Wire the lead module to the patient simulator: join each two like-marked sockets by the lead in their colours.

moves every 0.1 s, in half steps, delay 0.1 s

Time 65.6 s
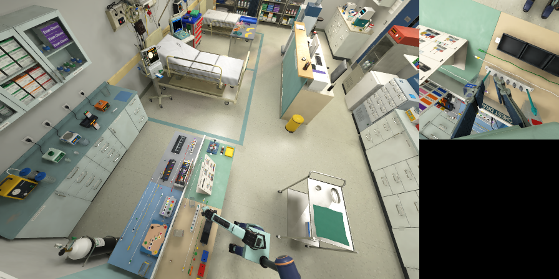C557 R505920302484595527539531414028e585817242

R516540533513478475500
R516542533515478475500
R514540533515478477500
R516540533515478477500
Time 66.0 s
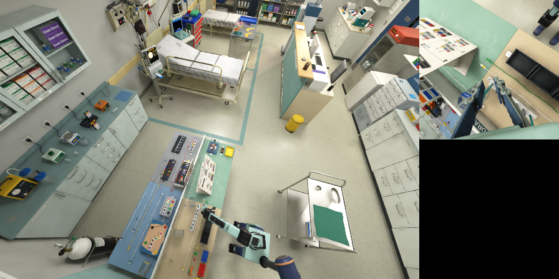C557 R508928308495594534557531424028e579821243

R518540534513476475500
R514540533513476475500
R516540533515478475500
R516540533515478475500
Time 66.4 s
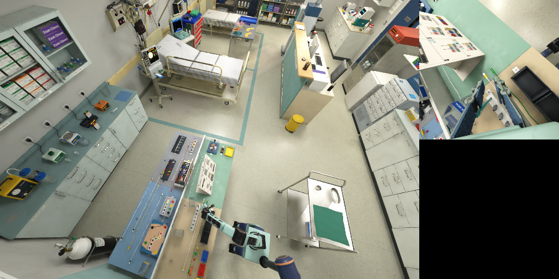C557 R511937316506590544575525439028e571828244

R514540531515478475500
R514540531513478475500
R514540531513476477500e464540486
R513540528515478477500e464542482
